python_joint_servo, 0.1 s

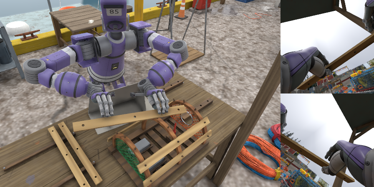R joints 133 68 -117 125 -28 -70 106, 608 -277 388, 93 -19 -32, 33 4 94, 29, tips 15 25 124, 21 68 126, 4 68 125, -12 69 122. L joints 125 15 -112 97 -20 -76 122, 665 -74 360, 91 -24 -33, -33 1 -94, 3, tips 15 -37 124, 20 -55 125, 4 -55 125, -13 -53 121. Torso joints 413. Base. Camera 1137 -460 962, -65 40 -64, 50 86 2
right.servo_j([2.329, 1.189, -2.041, 2.176, -0.484, -1.217, 1.853])
right.gripper.move(0.029)
right.move_thumb(0.015, 0.025, 0.124)
right.move_index(0.021, 0.068, 0.126)
right.move_middle(0.004, 0.068, 0.125)
right.move_ring(-0.012, 0.069, 0.122)
left.servo_j([2.186, 0.265, -1.963, 1.687, -0.356, -1.328, 2.131])
left.gripper.move(0.003)
left.move_thumb(0.015, -0.037, 0.124)
left.move_index(0.020, -0.055, 0.125)
left.move_middle(0.004, -0.055, 0.125)
left.move_ring(-0.013, -0.053, 0.121)
torso.move(0.413)
base.move(0.000, 0.000, 0.000)

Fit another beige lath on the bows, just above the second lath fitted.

right.servo_j([2.303, 1.159, -2.030, 2.102, -0.500, -1.181, 1.887])
right.gripper.move(0.020)
right.move_thumb(0.015, 0.029, 0.125)
right.move_index(0.021, 0.063, 0.126)
right.move_middle(0.004, 0.064, 0.125)
right.move_ring(-0.012, 0.065, 0.122)
left.servo_j([2.185, 0.265, -1.962, 1.688, -0.356, -1.329, 2.133])
left.gripper.move(0.000)
left.move_thumb(0.017, -0.056, 0.117)
left.move_index(0.020, -0.046, 0.122)
left.move_middle(0.004, -0.053, 0.124)
left.move_ring(-0.012, -0.049, 0.119)
